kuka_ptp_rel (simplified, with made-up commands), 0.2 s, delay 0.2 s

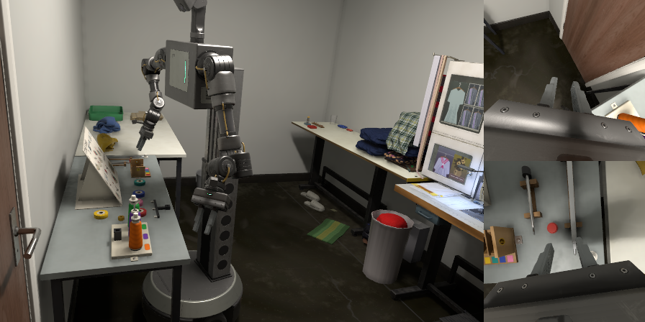R joints -16 81 -77 115 30 -31 -102, 162 -500 82, 38 -4 -92, -11 -99 0, 43. L joints -4 18 68 99 -62 -60 -137, 329 700 186, 49 41 -77, 64 -77 0, 28. Torso joints 925. Base. Camera 795 1604 750, -52 -80 -31, -85 52 9

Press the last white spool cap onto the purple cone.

R: PTP_REL {A1 -2.18, A2 -0.54, A3 -1.09, A4 -3.09, A5 2.45, A6 2.19, A7 2.88}
L: PTP_REL {A1 0.02, A2 -0.01, A3 -0.05, A4 0.01, A5 0.06, A6 -0.04, A7 -0.03}
